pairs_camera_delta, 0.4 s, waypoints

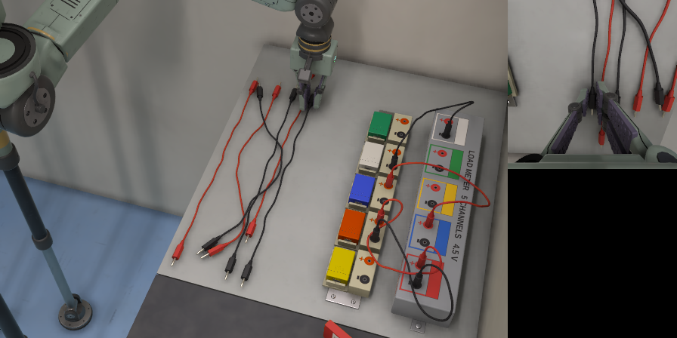R 120 -147 1502, 2 65 76, -95 -22 21, 12. Base. Camera 1084, -1 -64 -77

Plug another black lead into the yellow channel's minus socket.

position x=+0 y=-15 z=-38 rotation rx=-19.4 ry=+1.9 rz=-9.3 grip=-3 | base forward=+0 left=+0 turn_left=+0.0
